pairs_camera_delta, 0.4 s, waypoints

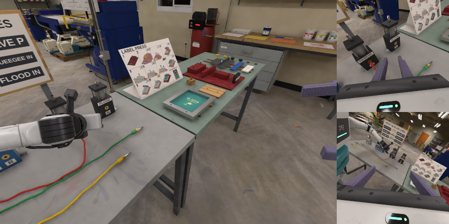R 263 9 265, -87 4 49, 30 -74 60, 128. L -297 30 601, -18 -3 98, 98 -12 18, 38. Base. Camera 490, 0 -80 -60

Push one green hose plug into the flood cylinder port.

R: position x=+0 y=+0 z=+0 rotation rx=+0.0 ry=+0.1 rz=+0.1 | L: position x=+39 y=+1 z=+9 rotation rx=-0.3 ry=+14.1 rz=+10.1 grip=-1 | base forward=+0 left=+0 turn_left=+0.0
